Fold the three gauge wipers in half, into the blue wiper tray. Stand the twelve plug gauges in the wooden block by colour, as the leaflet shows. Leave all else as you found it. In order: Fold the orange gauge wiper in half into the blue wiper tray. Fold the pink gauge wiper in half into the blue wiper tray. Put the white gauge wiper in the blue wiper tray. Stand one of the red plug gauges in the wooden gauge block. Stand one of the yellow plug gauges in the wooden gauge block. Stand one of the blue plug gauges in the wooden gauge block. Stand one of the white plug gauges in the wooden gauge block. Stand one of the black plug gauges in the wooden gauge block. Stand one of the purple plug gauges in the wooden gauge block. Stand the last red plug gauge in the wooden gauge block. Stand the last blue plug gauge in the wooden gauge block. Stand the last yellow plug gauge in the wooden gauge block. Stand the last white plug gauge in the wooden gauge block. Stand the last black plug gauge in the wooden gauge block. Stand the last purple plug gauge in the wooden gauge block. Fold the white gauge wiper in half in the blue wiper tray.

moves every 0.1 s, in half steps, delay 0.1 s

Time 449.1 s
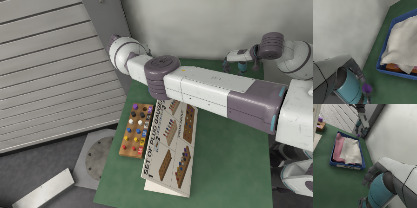C557 R569714424500600500426500567036t521529654i530586654m506586654e690712396 L451724467489598514421500438019t521470653i523414655m509446593e490632359

hold
hold
hold
L500502500t500498500i500501500
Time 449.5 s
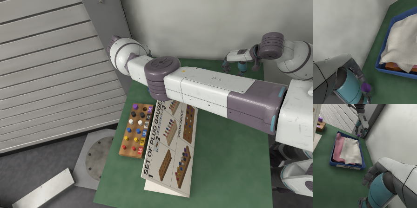C557 R569714424500600500426500567036t521529654i530586654m506586654e690712396 L451725467489598514421500438019t521470653i523414655m509446593e490632359

Lt500494500i500505500
hold
Lt500495500i501505500
Lt500496500i501505500
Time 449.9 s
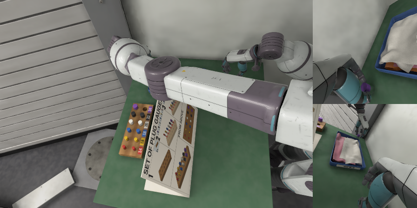C557 R569714424500600500426500567036t521529654i530586654m506586654e690712396 L451725467489598514421500438012t521465653i523418655m509446593e490633359

Lt500496500i501505500
Lt500499500i500505500
Lt500496499i500504499
Lt501487496i502512496m500500497
